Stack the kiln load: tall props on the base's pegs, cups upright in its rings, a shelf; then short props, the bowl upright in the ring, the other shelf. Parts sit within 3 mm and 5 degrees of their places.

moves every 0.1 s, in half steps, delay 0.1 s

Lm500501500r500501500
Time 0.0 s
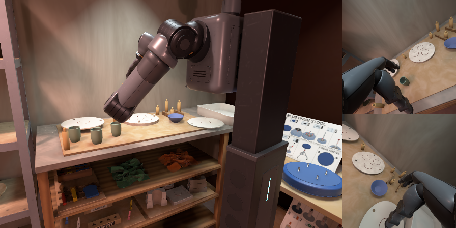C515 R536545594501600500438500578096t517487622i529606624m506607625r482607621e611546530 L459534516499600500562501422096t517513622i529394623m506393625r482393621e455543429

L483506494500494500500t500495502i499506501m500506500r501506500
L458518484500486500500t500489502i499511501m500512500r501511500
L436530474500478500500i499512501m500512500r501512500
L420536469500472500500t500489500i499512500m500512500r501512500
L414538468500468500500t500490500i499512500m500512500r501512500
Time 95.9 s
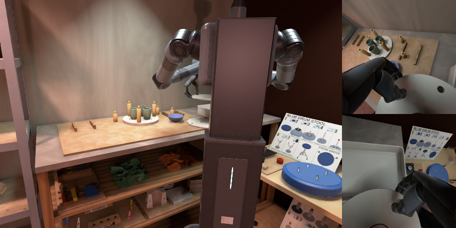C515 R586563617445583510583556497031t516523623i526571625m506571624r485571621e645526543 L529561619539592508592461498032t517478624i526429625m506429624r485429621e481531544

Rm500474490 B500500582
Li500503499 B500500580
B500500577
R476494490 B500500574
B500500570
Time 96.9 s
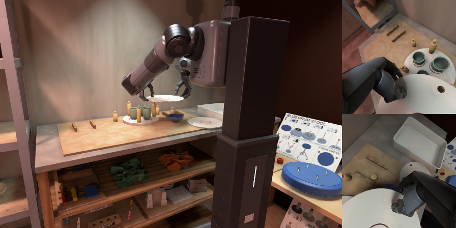C515 R511562610447583482574556537032t516523623i526571625m506571624r485571621e601526573 L460561584530592526582461543032t517478624i526429624m506429624r485429621e456531497

R482494484i500499499 B500500535
B500500529
R484494483m500474490 Li500503500 B500500522
Rm500474491 L523496512 B500500515
R484496483i500499500 L525496513 B500500507
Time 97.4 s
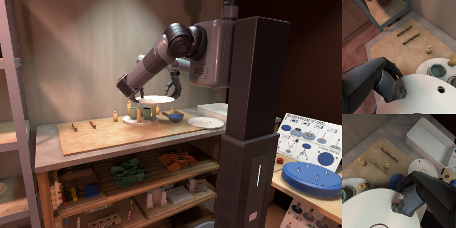C515 R496562603449583476569556546031t516523623i526571624m506571624r485571621e588526577 L448561571527592529576461552032t517478624i526429625m506429624r485429621e453531483

B505500502
B517500499
Ri500499500 B532500499
Rm500473489 B541500499
B543500500
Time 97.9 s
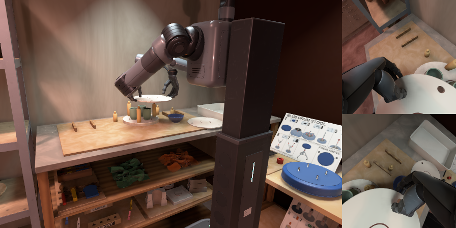C515 R491562610449583476569556547032t516523623i526571624m506572625r485571621e583526583 L443560578526592530576461552032t517478624i526429625m506429624r485429621e449531488

B537500500
Ri500498500m500473489 B523500500
hold
hold
Ri500498500 L535486489r500501500
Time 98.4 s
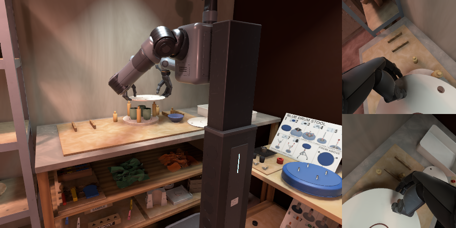C515 R481564625450583475569556546032t516523623i526571625m506572625r485571621e575527596 L434562593527592528575461553032t517478624i526429625m506429624r485429621e441532501

Lr500501500
Lr500501500
Lr500501500
Ri500499500m500473489
hold
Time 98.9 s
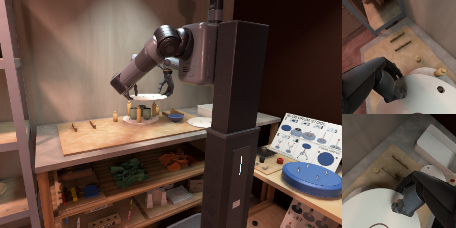C515 R483562621449583476569556546032t516523623i526571625m506571625r485571621e575526596 L436561589526592529576461553032t517478624i526429625m506429624r485429621e441531501

hold
Lr500501500
Li500504499r500501500
Lr500501500
Lr500500499
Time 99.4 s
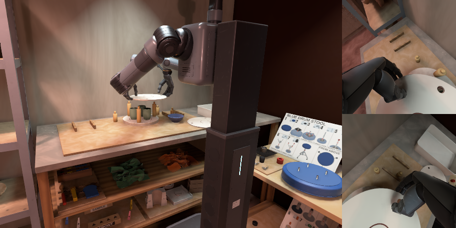C515 R483562621449583476569556546032t516523623i526571625m506571625r485571621e574526596 L436560589526592529576461553032t517478624i526429625m506429624r485429621e441531501

Lr500500499
Rm500473488 Li500503500
Lr500500501
hold
Rm500473489
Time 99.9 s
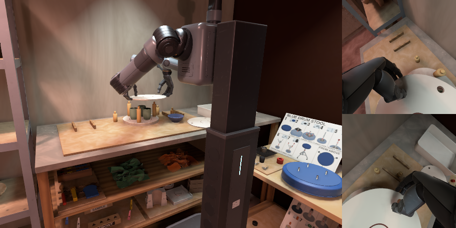C515 R483562621449583476569556546031t516523623i526570625m506571624r485571621e574526596 L436561590527592529576461553032t517478624i526429625m506429624r485428621e441531501

Lr500501500
R467498489497500505500 L504500519
R443500497499502506500m500474490 L481504531505504496500
R427506504499502506500 L464510539505506496500i500504499
R424516505497502505500 L460518541
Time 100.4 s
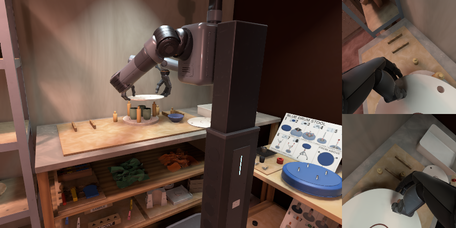C515 R478563624449583477569556545031t516523623i526570625m506571624r485571621e570525596 L430562592527592529576461552032t517478624i526429625m506429624r485429621e441530503

R437522499 L474524534504504498500
R460526489m500474490 L500526523504504498500
R477518483 L517518515r500501499
R481504481497500508500 L523506512
R481494481 Li500503499
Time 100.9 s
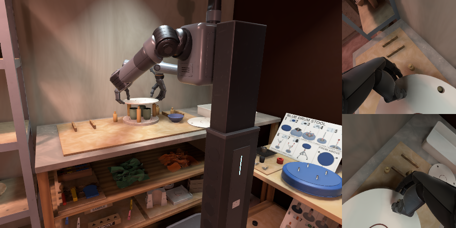C515 R470570627449583477570556544031t516523623i526570625m506571624r485571621e561523594 L422569596527592528577462550031t517478624i526430625m506429624r485429621e440528505

Rm500474491
Lm500527488r500500501
R480496483500498507500 L523498512507502497500
R483500482505498510500m500474490 L526502511512500500500
R481500481505498510500 L525502509512500500500i500502500
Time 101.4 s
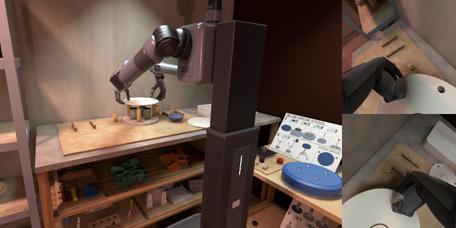C515 R470571627448583478570556545032t516523623i526570625m506571625r485571621e562524594 L422569596527592530578461550031t517478624i526430624m506429624r485429621e440528505

hold
Ri500500499m500474489 Lr500500499
hold
R481494481
hold
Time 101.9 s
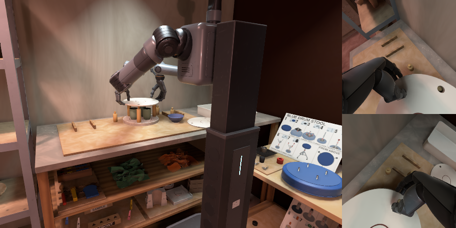C515 R470572628447583480569555547031t516523623i526571624m506571624r485571621e563525594 L422570596525591532578461549032t517478624i526429625m506429624r485429621e440530503

Ri500500501 Lm500526488
L523496512
R479496480497500505500 L520500513503502495500
R479498480495500504500 L520504513501502494500
R479502480m500475490 L522506514m500526489
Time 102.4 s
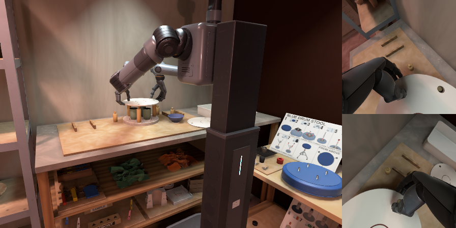C515 R470572627447583480569555546031t516523623i526571625m506571624r485571621e563525594 L422571596526591532578461549031t517478624i526430625m506429624r485429621e440530503

R481504481 L523506512
R481506481 L523508512
R481502481
hold
Li500502500
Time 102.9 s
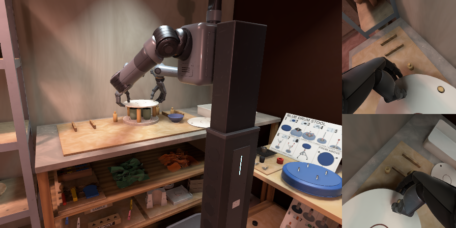C515 R471574627448583480570555546031t516523623i526571625m506571624r485571621e562525593 L422573596526591531578461550031t517478624i526430625m506429624r485429621e441530503

Rm500476490
hold
R480496483499498506500 L523500512
R480502483i500499499m500476491 L523506512
R479506480 L523510512505502496500
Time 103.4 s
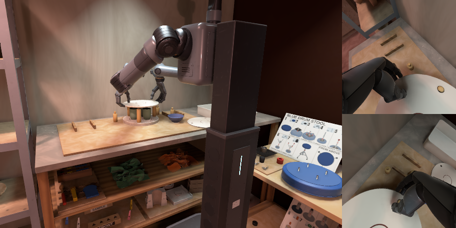C515 R471575627448583480569555547031t516523623i526571625m506570624r485571621e563526593 L422574596526591531577461550031t517478624i526429625m506429624r485429621e441530503

R479506480497498508500 L521508511507500497500m500525490
R482504484499498506500 L520504510
R489500488 L515500510504502498500
R492498490 L512500507501502498500i500502499
R494498494498500503500i500501501m500478492 L508498505
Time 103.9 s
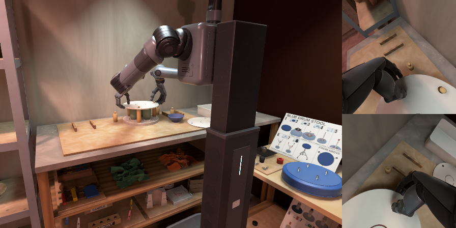C515 R471577627447583480569555547030t516523623i526570624m506568624r485571621e563526593 L422576596525591532578461549030t517478624i526431625m506431624r485429621e441531502

R496498495499500502500m500481492 L508498503501500498500i500499500m500522490
R498496496m500483493 L504496500m500520491
R500496496499500502500m500486494 L504496500i500498501m500517492
R502494497m500489495 L503496499501500498500m500513494
R504494500m500491496 L498496496m500510495e492494497
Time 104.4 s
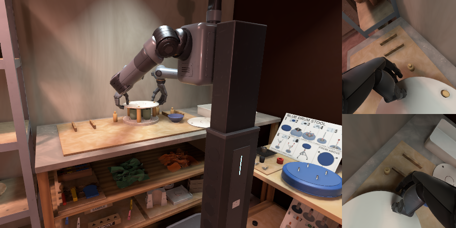C515 R472578628448583480569555547027t516523623i526571625m506561622r485571621e564527593 L421577595525591532578461550026t517477624i526430625m506440622r485429621e441531502

R510494506m500494497e512496507 L491494492m500507497
R512494507m500497498 L488494493m500503498
Rm500501500 L494494494m500500499
Rm500511504 Lm500488504
Rm500513504 Lm500485505
